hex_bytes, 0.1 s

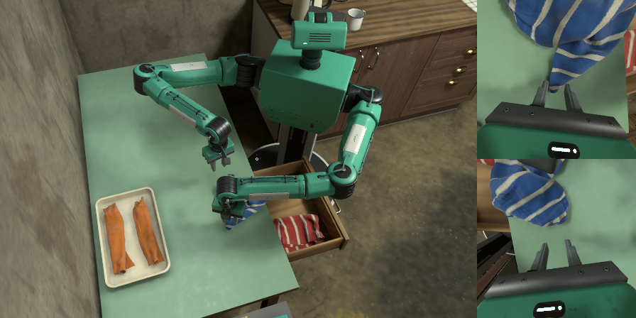R -49 1229 887, -1 100 0, -86 0 -52, 34. L -2 1303 694, 5 100 0, 96 -5 -27, 33. Base. Camera 2139, 2 80 60, 100 -2 0

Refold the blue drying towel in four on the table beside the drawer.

800800800800800800B037FB7F6840800800800B26800800800
